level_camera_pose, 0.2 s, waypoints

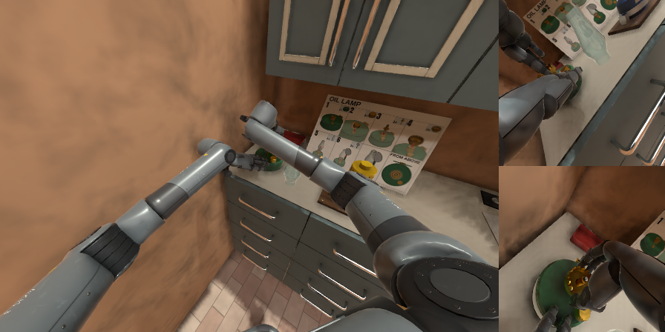R 93 437 633, -1 100 1, 59 0 81, 49, tips 14 14 123, 26 79 125, 6 80 125, -13 41 57. L -8 507 513, 11 99 9, -83 14 -54, 29, tips 58 -103 74, 34 -145 95, 6 -153 101, -22 -145 97. Base. Head -17 41. Camera 530, 0 66 75, 100 0 0
R523609408499600501559500581049t500500500i500500500m500500500r500500500 L498627378511599509417514446029t500500500i500500500m500500500r500500500 B500500500 E500500

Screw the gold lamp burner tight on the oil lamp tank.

R523610409500600501584499554034t506532493i499484498m500484496 L497631378504600502416505446014i500501501m500526522r500501501
